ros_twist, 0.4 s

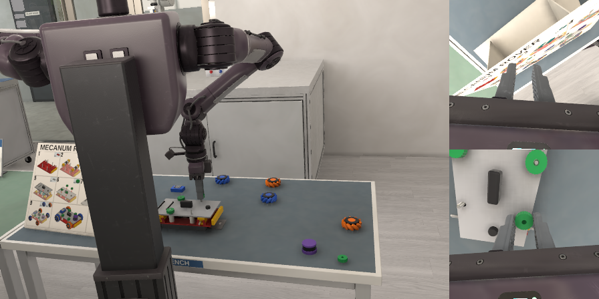R 318 -110 889, 0 0 -100, 100 4 0, 24. L 373 274 1132, 0 0 -100, -84 -54 0, 22. Base. Camera -988 -320 1482, 94 8 -32, 6 -99 -9

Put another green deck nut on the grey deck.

right_twist: {linear: {x: 0.001, y: 0.000, z: -0.005}, angular: {x: 0.01, y: 0.00, z: 0.85}}
right_gripper: {position: 0.000}
left_twist: {linear: {x: 0.000, y: 0.000, z: 0.000}, angular: {x: 0.00, y: 0.00, z: 0.00}}
left_gripper: {position: 0.022}
cmd_vel: {linear: {x: 0.000, y: 0.000}, angular: {z: 0.000}}
